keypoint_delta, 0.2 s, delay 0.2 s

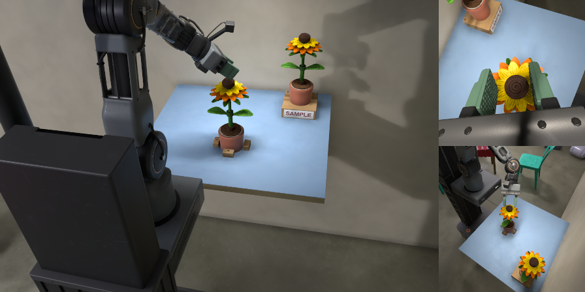R -8 582 1096, 68 71 20, 28 0 -96, 43. Base. Camera 1668, -4 62 78, 100 6 0

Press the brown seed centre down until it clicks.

R481426494488501538510501461
